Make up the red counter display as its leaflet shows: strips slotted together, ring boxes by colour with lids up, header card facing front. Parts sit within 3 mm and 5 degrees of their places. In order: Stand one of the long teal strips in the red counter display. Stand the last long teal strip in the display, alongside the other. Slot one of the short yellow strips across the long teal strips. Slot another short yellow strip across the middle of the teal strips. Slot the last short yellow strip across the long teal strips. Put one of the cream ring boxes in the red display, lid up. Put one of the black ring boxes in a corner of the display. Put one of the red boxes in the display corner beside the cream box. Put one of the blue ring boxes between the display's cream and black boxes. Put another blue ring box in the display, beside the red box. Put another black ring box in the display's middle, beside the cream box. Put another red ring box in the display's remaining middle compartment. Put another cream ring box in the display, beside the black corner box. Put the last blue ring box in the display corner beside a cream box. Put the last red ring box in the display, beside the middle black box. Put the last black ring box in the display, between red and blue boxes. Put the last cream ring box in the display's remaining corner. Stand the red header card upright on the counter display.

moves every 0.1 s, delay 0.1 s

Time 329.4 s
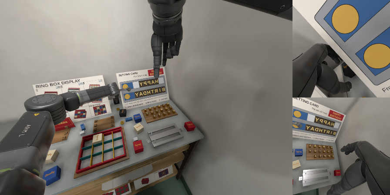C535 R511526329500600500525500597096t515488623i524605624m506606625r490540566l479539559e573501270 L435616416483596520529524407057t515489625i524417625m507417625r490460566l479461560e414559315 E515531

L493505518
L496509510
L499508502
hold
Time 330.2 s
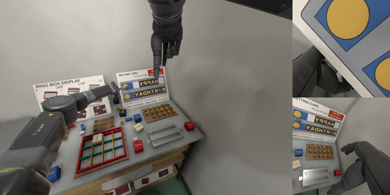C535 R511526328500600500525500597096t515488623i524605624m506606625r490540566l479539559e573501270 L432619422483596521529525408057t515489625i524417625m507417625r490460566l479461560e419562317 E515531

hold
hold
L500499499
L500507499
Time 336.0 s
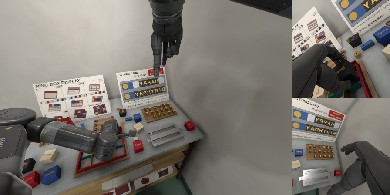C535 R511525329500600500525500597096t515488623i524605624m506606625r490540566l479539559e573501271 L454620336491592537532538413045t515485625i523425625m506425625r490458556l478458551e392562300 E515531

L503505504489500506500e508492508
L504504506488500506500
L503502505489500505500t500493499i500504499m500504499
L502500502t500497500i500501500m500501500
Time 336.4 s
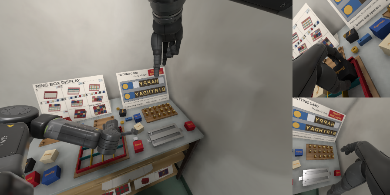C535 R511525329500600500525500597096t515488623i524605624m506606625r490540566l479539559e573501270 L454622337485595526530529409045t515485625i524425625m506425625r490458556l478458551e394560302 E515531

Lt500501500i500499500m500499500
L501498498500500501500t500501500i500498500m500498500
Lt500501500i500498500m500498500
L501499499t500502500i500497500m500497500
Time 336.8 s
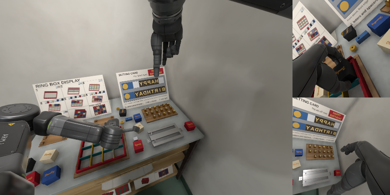C535 R511525329500600500525500597096t515488623i524605624m506606625r490540566l479539559e573501270 L455623337483596520530525408048t514487625i524424625m506424625r490458556l478458551e395560303 E515531

Lt500504500i500496500m500496500
Lt500502500i500496500m500496500r500502502l500501501
Lm500497500r500502506l500502505
Lt501499500r500500505l500501504
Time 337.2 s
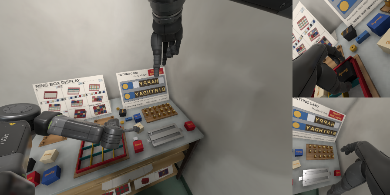C535 R511525329500600500525500597096t515488623i524605624m506606625r490540566l479539559e573501270 L455623337482596520529525408055t514490625i524420625m506420625r490458556l478458551e395560303 E515531

L501496499r500500504l500500504
L503485499l501501504
L507473500t500499500r500500502
L524469502r500500502l501501503
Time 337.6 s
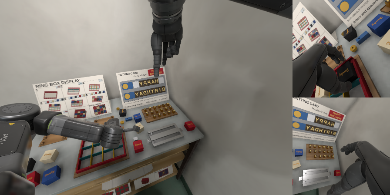C535 R511525329500600500525500597096t515488623i524605624m506606625r490540566l479539559e573501270 L455621337482596520529525408055t515489625i524419625m506418625r490459562l478460556e395559303 E515531

L542472504500500499500i500499500r500500502e537489526
L555480506499501496500r500500502e546489530
L558486506498501493500r500500502
L557492506497502492500
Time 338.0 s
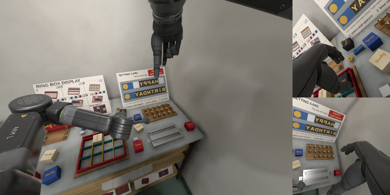C535 R511525329500600500525500597096t515488623i524605624m506606625r490540566l479539559e573501271 L469611339485597520530524407055t515488625i524418625m506418625r490459564l479461559e407555311 E515531

L557492506497502491500
L556495506498502491500e539502514
L558496506498502491500e542502512
L559498506498502492500e542503510
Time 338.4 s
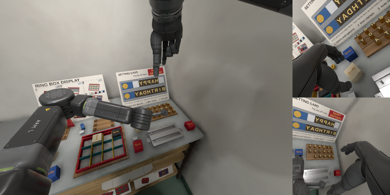C535 R511525328500600500525500597096t515488623i524605624m506606625r490540566l479539559e573501270 L492608342496599516530516406055t515488625i524418625m506418625r490459566l479461559e424555318 E515531

L559499506498502492500e543505507
L558499506499502492500e542505505
L558499506499502492500e543506502
L558501506499502492500e543507500
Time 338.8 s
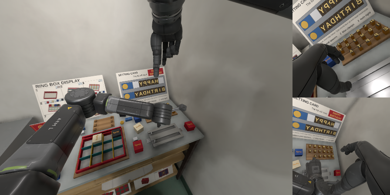C535 R511525329500600500525500597096t515488623i524605624m506606625r490540566l479539559e573501270 L516608345507599513529510405055t515488625i524418625m506418625r490459566l479461559e441557322 E515531

L557501507499502491500e540507498
L556503507498502490500e539509496
L555504507498503490500e537511494
L551506506498502491500e536510493
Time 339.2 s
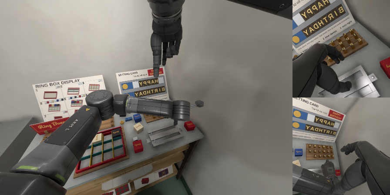C535 R511525329500600500525500597096t515488623i524605624m506606625r490540566l479539559e573501270 L540609348519598510527504404055t515488625i524418625m506418625r490459566l479461559e458560321 E515531

L545508505499501494500e534509491
L540510504e535509489
L536513504501501498500e534509487
L525518503
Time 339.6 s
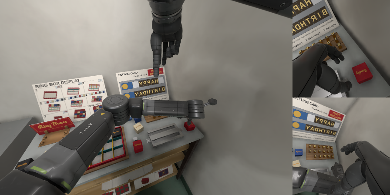C535 R511525328500600500525500597096t515488623i524605624m506606625r490540566l479539559e572501270 L559612350527596507526499403055t515488625i524418625m506418625r490459566l479461559e473563318 E515531

L514520502
L504514501
hold
R499499499 L499499500
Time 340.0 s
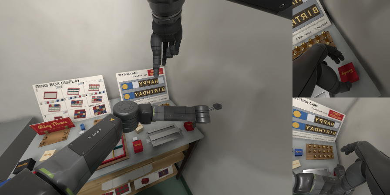C535 R511525329500600500525500597096t515488623i524605624m506606625r490540566l479539559e572501270 L567620351528596507525500403055t515488625i524418625m506418625r490459566l479461559e480568314 E515531

hold
L499499499
hold
L499500500
L499505500
L498511500500501500500
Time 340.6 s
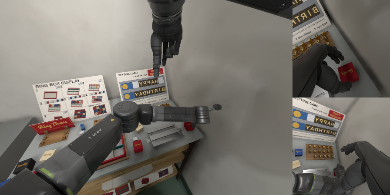C535 R511525329500600500525500597096t515488623i524605624m506606625r490540566l479539559e572501270 L567620352529596507525500403055t515488625i524418625m506418625r490459566l479461559e480568314 E515531

L498514500
L498512500
L499507499
L500502499
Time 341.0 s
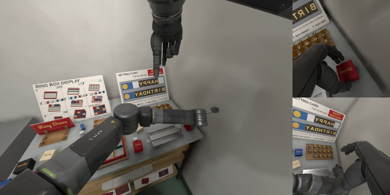C535 R511525329500600500525500597096t515488623i524605624m506606625r490540566l479539559e573501270 L566625352529596507524500403055t515488625i524418625m506418625r490459566l479461559e480571314 E515531

L500499499
Lt500497500i500503500m500503500
Lt500495500i500505500m500505500
Li500505500m500505500
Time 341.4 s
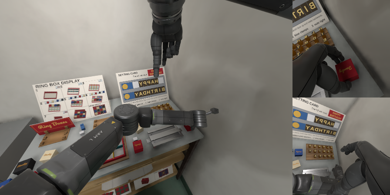C535 R511525329500600500525500597096t515488623i524605624m506606625r490540566l479539559e573501270 L566626352529596507524500403052t515487625i524419625m506420625r490459566l479461559e480571314 E515531

Lt500496500i500505500m500505500
Lt500496500i500505500m500505500
Lt500501500i500505500m500500499
Lt500497499i500501499m500501499
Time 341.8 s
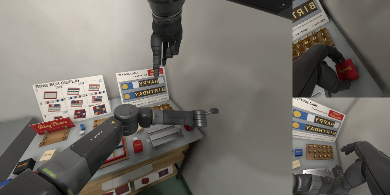C535 R511525329500600500525500597096t515488623i524605624m506606625r490540566l479539559e572501270 L566626352529596507524500403045t515485625i524425626m506424626r490459566l479461559e480571314 E515531

Lt500491499i499502500m500503499r500500498l500500498
L499497499t501489499m500504500r500500497l501500497
L500486499i500504500m500505499
L499472499i500506499m500506499r500500497l501499497e498483504
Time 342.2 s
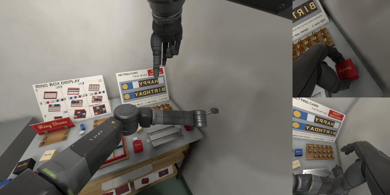C535 R511525329500600500525500597096t515488623i524605624m506606625r490540566l479539559e572501270 L566625352529596507524500403044t515483624i523424626m506424625r490459563l479461557e480571314 E515531

L494459495r500500497e493476507
L486455490l500500498e485476509
L474464481r500500497l500500498e474483511
L464478474e466490512
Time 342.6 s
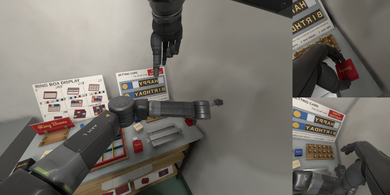C535 R511525328500600500525500597096t515488623i524605624m506606625r490540566l479539559e572501270 L563610349529595507524500403043t515484625i524425625m507425625r490459560l479460555e477563316 E515531

L465490475r500499497l500499498
L474495482
L486498490
Lt500491499r499499499l500499499
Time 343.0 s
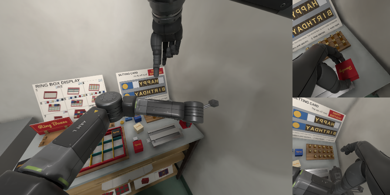C535 R511525328500600500525500597096t515488623i524605624m506606625r490540566l479539559e573501270 L551606341529595507524500403043t515484625i524425625m507425625r490459557l479460552e466560320 E515531

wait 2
Lr500499499l500499499
L499499499
hold
B498503507
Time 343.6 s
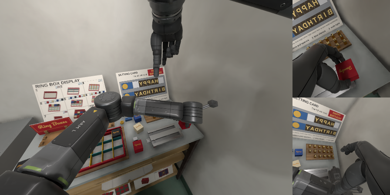C535 R511525328500600500525500597096t515488623i524605624m506606625r490540566l479539559e573501270 L551606340529596507524500403043t515484625i524425625m507425625r490457556l478458551e464560320 E515531

B495507519
B491512534
B487517547
B483522558
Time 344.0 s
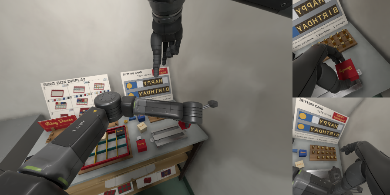C535 R511525328499600500525501597096t515488623i524605624m506606625r490540566l479539559e571501270 L550606340528596507524500403043t515484625i524425625m507425625r490457556l478458551e463560320 E515531

B480525567
B479526573
B478527576
B477527577
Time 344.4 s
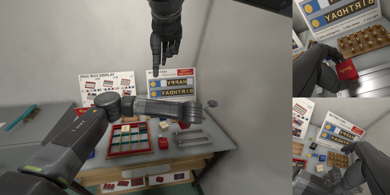C535 R511525328500600500525500597096t515488623i524605624m506606625r490540566l479539559e573501270 L550606340529596507524500403043t515484625i524425625m507425625r490457556l478458551e464560320 E515531

B478526575
B480525570
B482523562
B485519552
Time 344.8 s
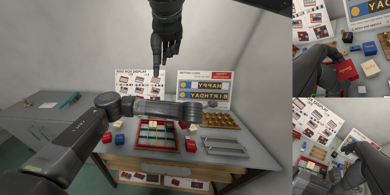C535 R511525328500600500525500597096t515488623i524605624m506606625r490540566l479539559e573501270 L551606340529595507524500403043t515484625i524425625m507425625r490457556l478458551e465560320 E515531

B489514541
B493510528
B497505513
hold
